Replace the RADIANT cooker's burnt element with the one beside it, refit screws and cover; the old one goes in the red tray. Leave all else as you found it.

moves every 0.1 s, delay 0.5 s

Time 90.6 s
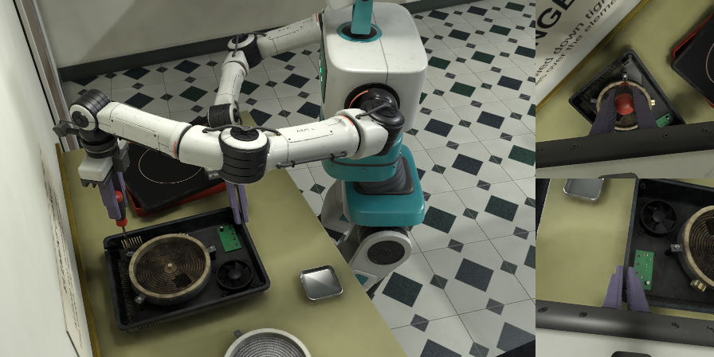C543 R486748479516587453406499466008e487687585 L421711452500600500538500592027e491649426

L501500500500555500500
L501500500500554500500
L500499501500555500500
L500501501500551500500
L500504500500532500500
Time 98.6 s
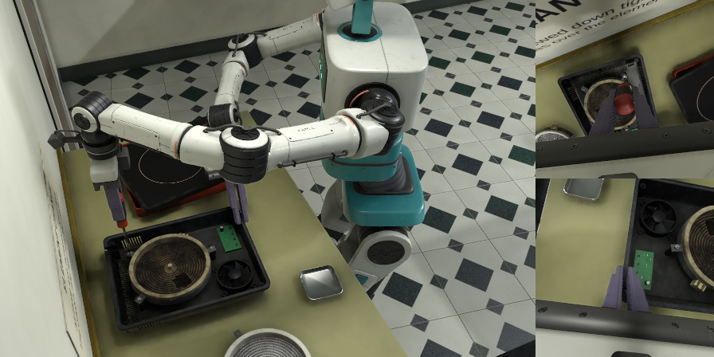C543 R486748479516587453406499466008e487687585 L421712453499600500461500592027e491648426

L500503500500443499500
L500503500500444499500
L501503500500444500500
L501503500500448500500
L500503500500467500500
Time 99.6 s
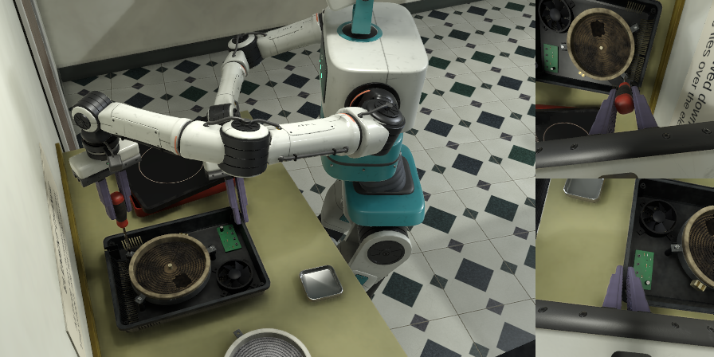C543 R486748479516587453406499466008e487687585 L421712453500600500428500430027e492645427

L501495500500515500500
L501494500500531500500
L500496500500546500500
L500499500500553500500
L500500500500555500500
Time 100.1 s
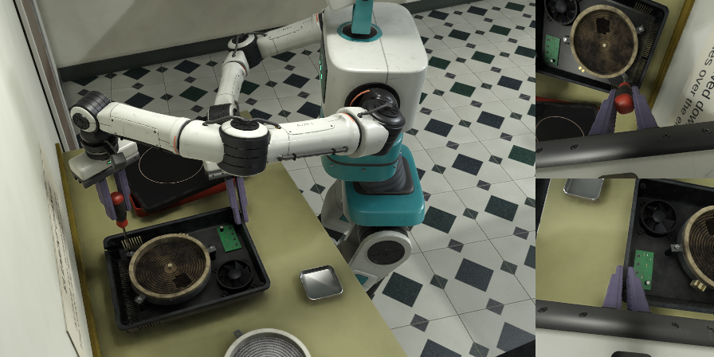C543 R486748479516587453406499466008e487687585 L421712453500600500427500431027e492645427

L500500500500555500500
L500499500500555501500
L500500500500555501500e502499498
L500500500500555500500
L500499500500555500500
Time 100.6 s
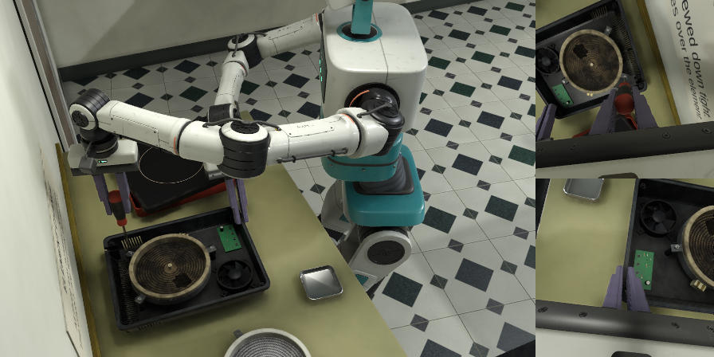C543 R486748479516587453406499466008e487687585 L421711453500600500400500508027e491647427

L500499500500555500500
L500500500500555500500
L500500500500555500500
L500499500500555500500
L500499500500555500500
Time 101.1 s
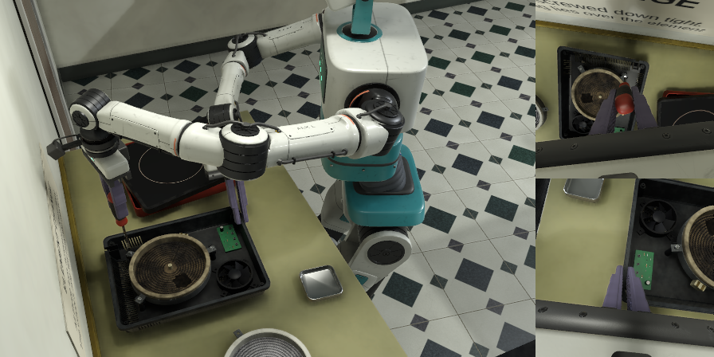C543 R486748479516587453406499466008e487687585 L421711452500600500457500590027e491647426

L500500500500555500500
L500500500500555500500
L500500500500555500500
L500499501500555500500e501498500
L500499501500555500500
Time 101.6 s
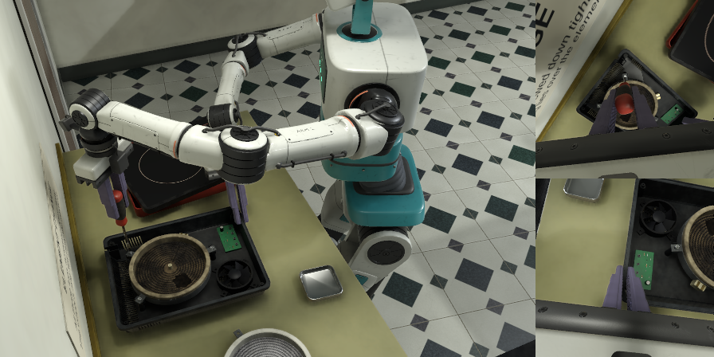C543 R486748479516587453406499466008e487687585 L421711452500600500556500583027e491649426

L500499501500555500500
L501500500500555500500
L501501500500551500500
L500504500500532500500
L500507500
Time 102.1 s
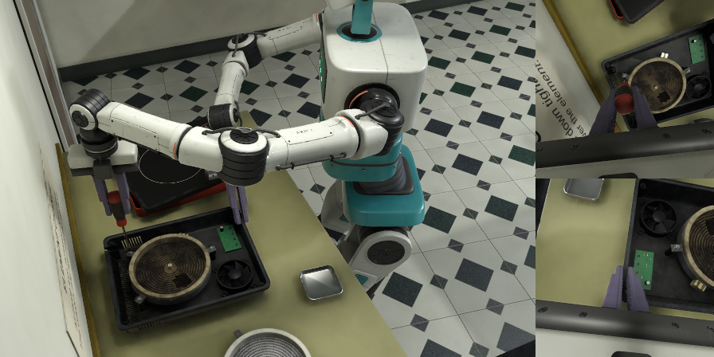C543 R486748479516587453406499466008e487687585 L421711453500600500600500493027e491649426

L500505500500495500500
L500503500500485500500
L500503500500468500500
L500503500500453500500
L500503499500446500500
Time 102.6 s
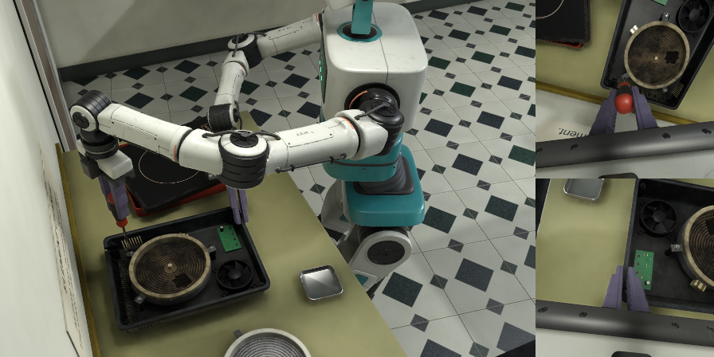C543 R486748479516587453406499466008e487687585 L421712453500600500571500430027e491651426

L500503499500444500500e500498500
L500503499500443500500
L501503499500443500500
L501503499500444500500
L500503499500444499500
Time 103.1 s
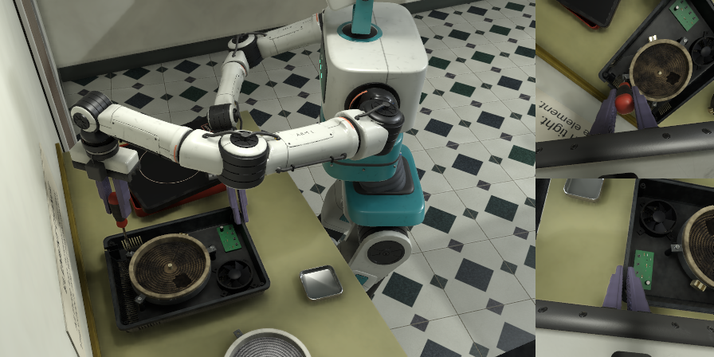C543 R486748479516587453406499466008e487687585 L421712453500600500599500487027e491651426

L500503500500444499500e500496502
L501503500500444500500
L501503500500444500500
L501503500500444500500
L501503500500444500500
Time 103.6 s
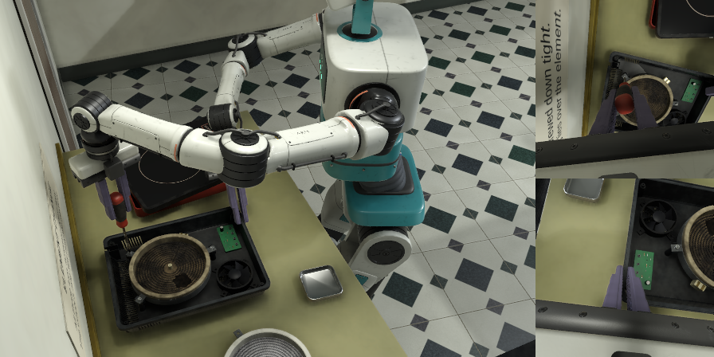C543 R486748479516587453406499466008e487687585 L421712452500600500560500580027e491650426

L501503500500443500500
L500503500500443499500
L500503500500444499500
L501503500500444500500e501496500
L501503500500444500500
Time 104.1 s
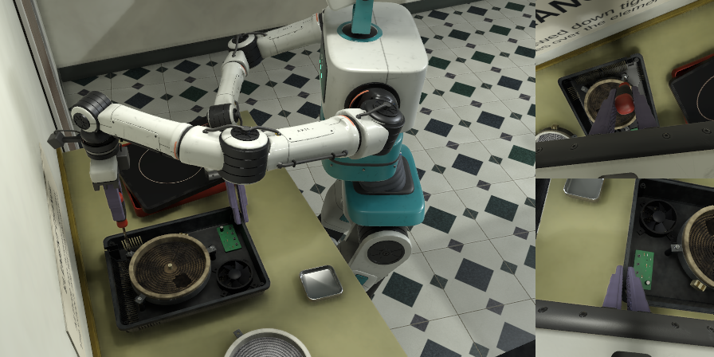C543 R486748479516587453406499466008e487687585 L421712453499600500462500592027e491648426

L500503500500444500500
L500503500500444499500
L500503500500444500500
L500503500500447500500
L500503500500467500500
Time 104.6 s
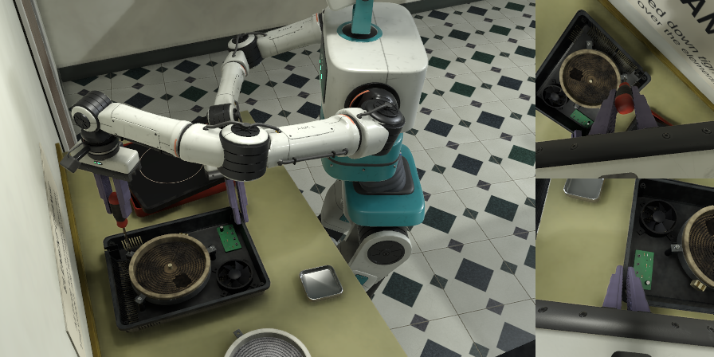C543 R486748479516587453406499466008e487687585 L421712453500600500401500513027e492647426

L500503500500488500500
L500503500500497500500
hold
L500502500500500500500
L500499500500506500500
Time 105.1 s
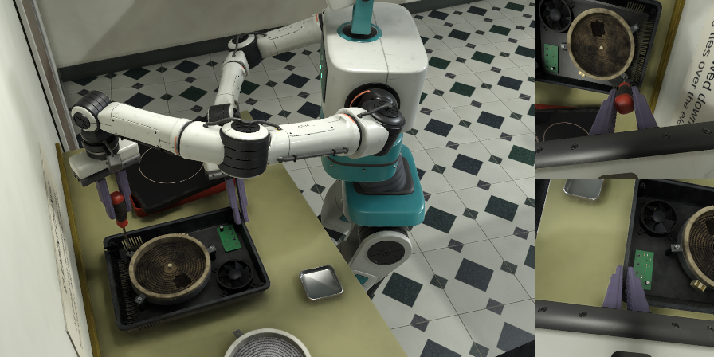C543 R486748479516587453406499466008e487687585 L421712453500600500428500430027e492646427

L501495500500514500500
L501494500500530500500
L500496500500546500500
L500499500500554500500e500500500
L500500500500555500500
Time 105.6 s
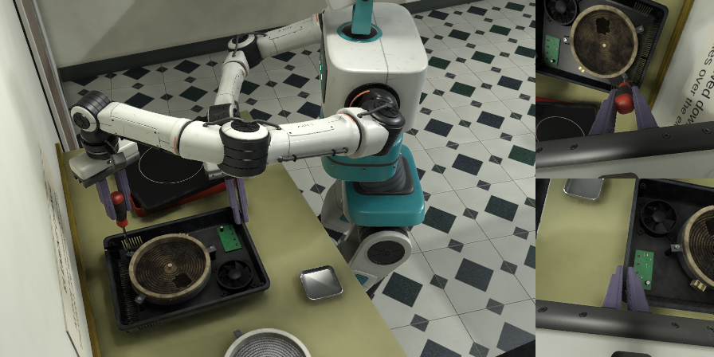C543 R486748479516587453406499466008e487687585 L421712453500600500427500432027e491646427

L500499500500555500500
L500500500500555500500
L500500500500555501500
L501500499500555501500
L500499500500555500500
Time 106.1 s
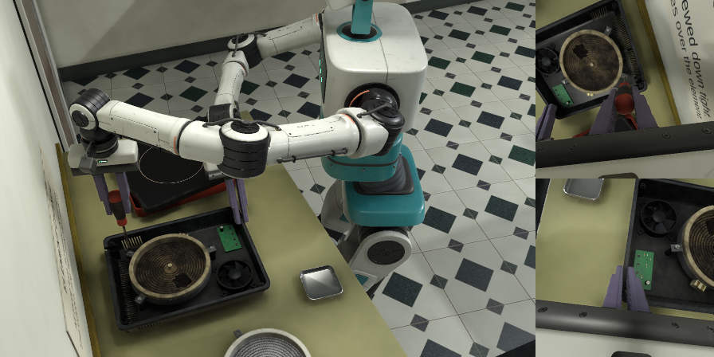C543 R486748479516587453406499466008e487687585 L421711453500600500400500508027e491646427

L500499500500555500500
L500500500500555500500
L500500499500555500500
L500500500500555500500e499499501
L500499501500555500500
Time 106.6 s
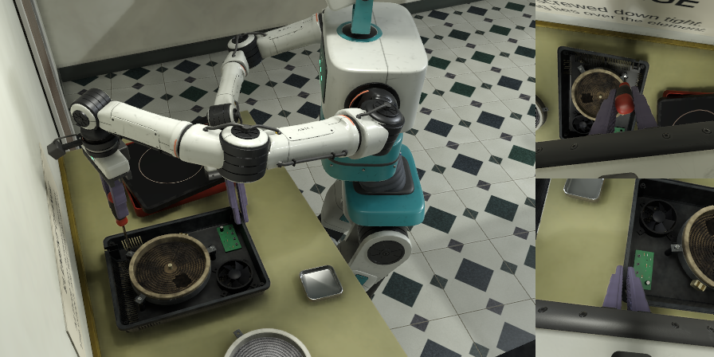C543 R486748479516587453406499466008e487687585 L421711452500600500457500590027e491648426

L500499501500555500500
L500500500500555500500
L500500500500555500500
L500499500500555500500
L500499500500555500500
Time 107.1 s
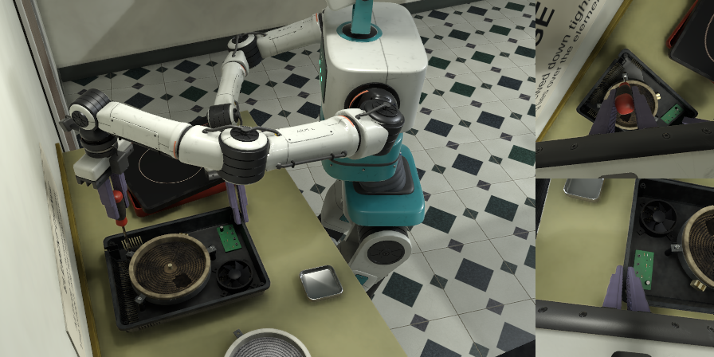C543 R486748479516587453406499466008e487687585 L421711452500600500556500583027e491649426

L500500500500555500500
L500500500500555500500
L501501501500551500500
L501504501500532500500
L500507500500510500500
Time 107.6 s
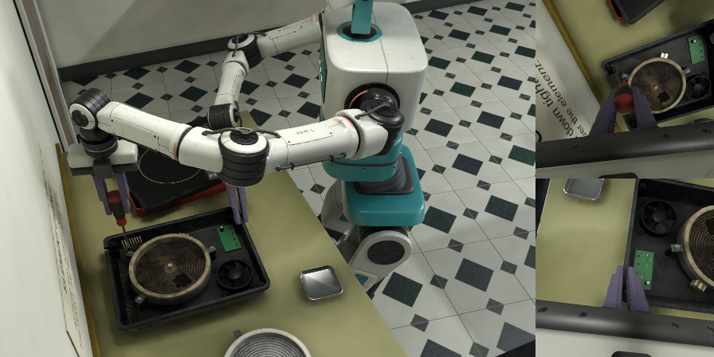C543 R486748479516587453406499466008e487687585 L421711453500600500600500493027e491650426

L500505500500495500500
L500503500500485500500e499497501
L500503500500469500500
L500503499500453500500
L500503499500445500500
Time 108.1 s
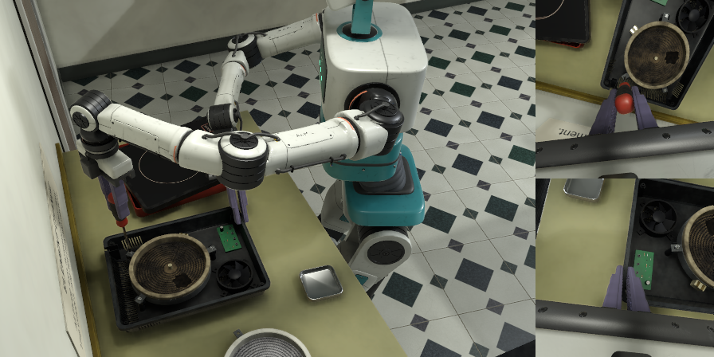C543 R486748479516587453406499466008e487687585 L421712453500600500572500430027e491652426

L500503499500444500500
L500503499500444500500
L500503499500444500500
L501503499500444500500
L501503499500443500500
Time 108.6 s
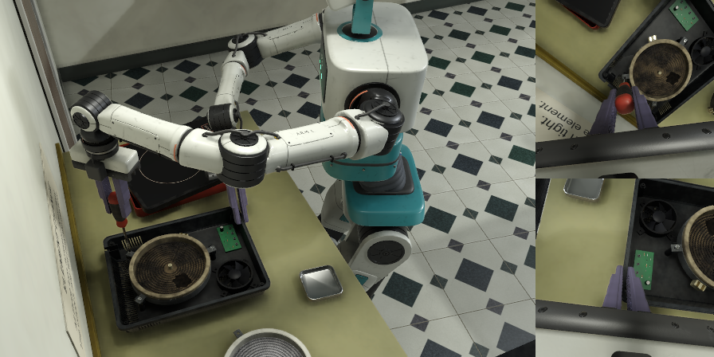C543 R486748479516587453406499466008e487687585 L421712453500600500599500488027e491651426

L501503500500443499500e501495501
L501503500500444499500
L501503500500444500500
L501503500500444500500
L501503500500444499500
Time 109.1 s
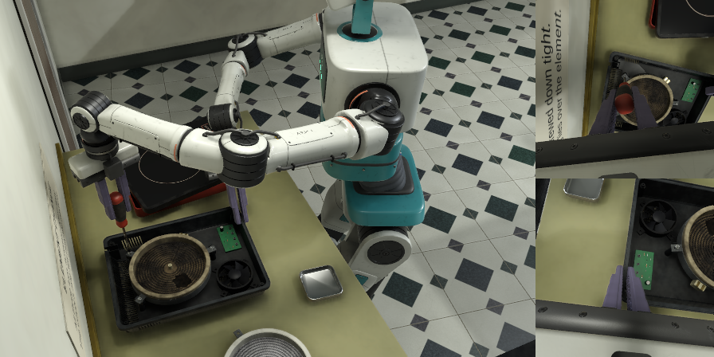C543 R486748479516587453406499466008e487687585 L421712452499600500560500580027e491650425

L501503500500444499500
L501503500500444499500
L501503500500444500500
L500503500500444500500
L500503500500443499500
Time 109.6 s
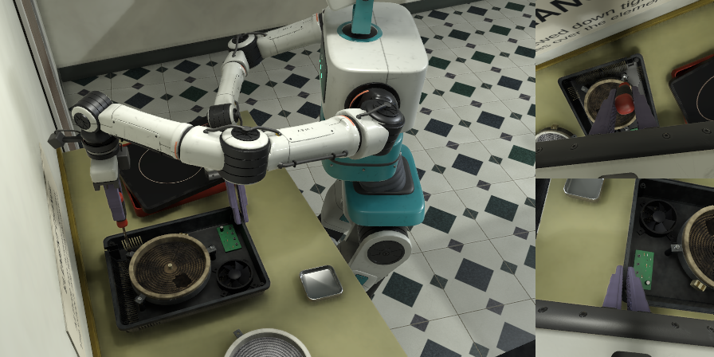C543 R486748479516587453406499466008e487687585 L421712453499600500461500592027e491648426

L500503500500443499500e501496502
L501503500500444500500
L500503500500444500500
L500502500500448499500
L500502500500467499500
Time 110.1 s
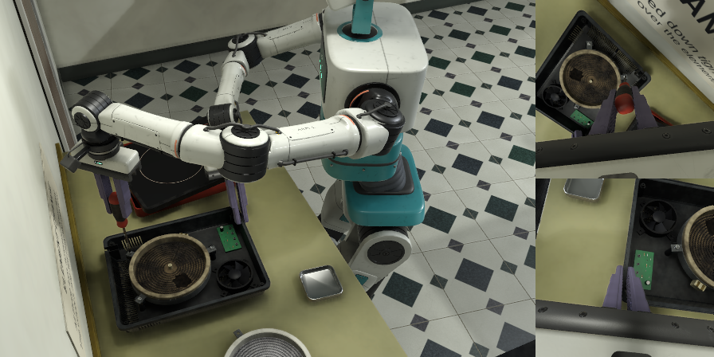C543 R486748479516587453406499466008e487687585 L421712453500600500401500513027e491648426

L501502500500488500500
hold
L500502500500499500500
hold
hold
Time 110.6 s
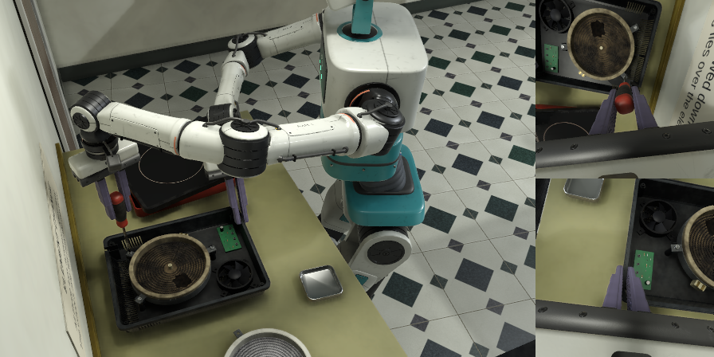C543 R486748479516587453406499466008e487687585 L421712453500600500428500430027e491646427

L500501500500501500500
L500499500500503500500
L500498500
L500497501
L501496501
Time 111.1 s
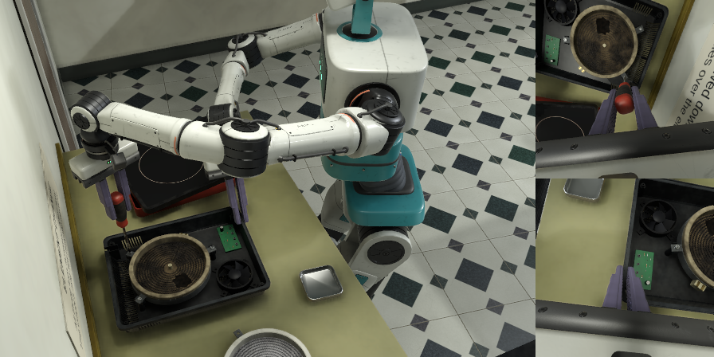C543 R486748479516587453406499466008e487687585 L421712453500600500430500429027e492646427

L501496500
L500496500
L500495500
hold
hold
